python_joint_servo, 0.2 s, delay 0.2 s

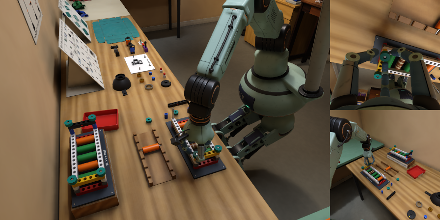R joints -39 38 79 -9 55 143, 436 369 79, 0 0 -100, -15 -99 0, 34, tips 0 -25 147, 21 12 147, -22 13 146. Torso joints 151. Base. Camera 647 838 683, -17 -75 -64, -97 25 -3
arm.servo_j([-0.685, 0.658, 1.376, -0.153, 0.963, 2.489])
arm.gripper.move(0.034)
arm.move_thumb(0.000, -0.025, 0.147)
arm.move_index(0.021, 0.012, 0.147)
arm.move_middle(-0.022, 0.013, 0.146)
torso.move(0.151)
base.move(0.000, 0.000, 0.000)

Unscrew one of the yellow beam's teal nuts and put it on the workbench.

arm.servo_j([-0.685, 0.655, 1.380, -0.155, 0.957, 2.893])
arm.move_index(0.022, 0.012, 0.147)
arm.move_middle(-0.021, 0.013, 0.146)
